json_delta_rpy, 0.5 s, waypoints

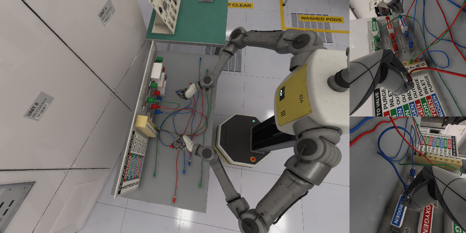R 674 -131 847, 82 -28 -50, 32 95 0, 0, tips 16 38 134, 19 61 136, 7 48 68, -11 47 60. L 638 263 926, 79 36 -50, -41 91 1, 0, tips 17 -39 133, 17 -62 134, 7 -48 67, -11 -47 60. Base. Camera 546 369 1877, 12 -29 -95, -98 -16 -7

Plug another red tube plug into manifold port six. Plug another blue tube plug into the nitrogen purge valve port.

{"right": {"position": {"x": 33.4, "y": 57.3, "z": -9.6}, "rotation": {"roll": 0.0, "pitch": 0.2, "yaw": 16.2}, "thumb": {"thumb_x": 0.0, "thumb_y": 24.0, "thumb_z": -9.0}, "index": {"index_x": 2.2, "index_y": -23.5, "index_z": -10.4}, "middle": {"middle_x": 0.0, "middle_y": -0.5, "middle_z": 0.4}, "ring": {"ring_x": 0.0, "ring_y": -0.6, "ring_z": 0.4}}, "left": {"position": {"x": 61.8, "y": -93.4, "z": -9.4}, "rotation": {"roll": -0.4, "pitch": 0.1, "yaw": -19.5}, "thumb": {"thumb_x": 1.0, "thumb_y": -18.5, "thumb_z": -7.0}, "index": {"index_x": 3.3, "index_y": 18.3, "index_z": -7.9}, "middle": {"middle_x": -0.1, "middle_y": -0.1, "middle_z": 0.5}, "ring": {"ring_x": 0.0, "ring_y": 1.2, "ring_z": 0.2}}, "base": {"forward": 0.0, "left": -0.4, "turn_left": 0.0}}
